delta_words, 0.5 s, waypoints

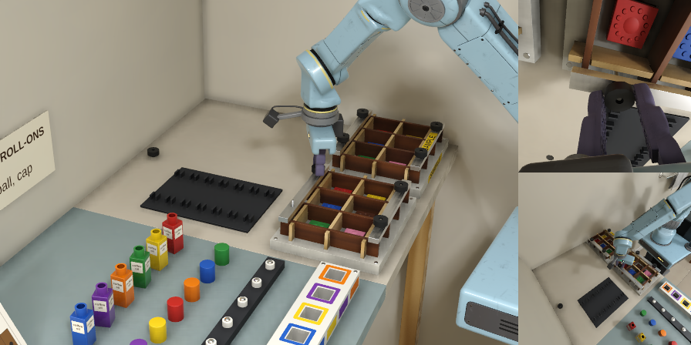R 118 774 1459, 0 100 0, 6 0 -100, 25. Camera 855, 0 48 88, 100 -1 0

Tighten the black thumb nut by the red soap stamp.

R right 9 down 4 near 6 cw 59 close 25
